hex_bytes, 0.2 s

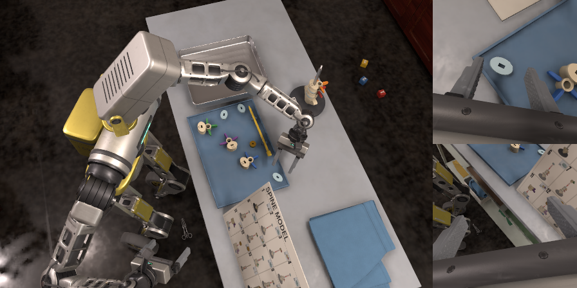R -130 1215 217, 41 60 69, 91 -32 -26, 110. L 269 1396 559, -31 76 -58, -88 0 47, 57. Base. Camera 1477, 1 91 42, 100 -1 0

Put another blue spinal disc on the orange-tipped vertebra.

8008008008008008000007C67FD8E77EF8018187AC800800800
